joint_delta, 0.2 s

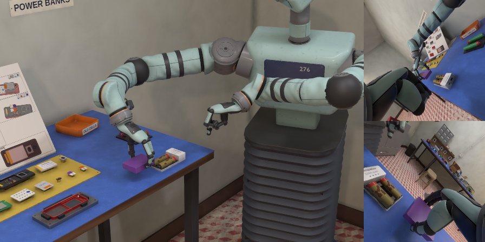R joints 59 75 -38 82 -92 88 96, 559 -336 873, -1 0 -100, 30 95 0, 48, tips 13 11 105, 17 72 105, 3 72 105. L joints 108 17 -86 118 49 -90 124, 384 -194 907, 30 -29 -91, -66 62 -42, 0, tips 18 -37 67, 15 -38 104, 5 -36 62. Torso joints 157. Base. Camera 1739 283 1529, -85 -36 -38, -38 92 -1

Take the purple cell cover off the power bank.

R509472484453488495472486t503535489i500476495m500487497 L501501501502503498500500t500499500i500499501m500500500 B500500500
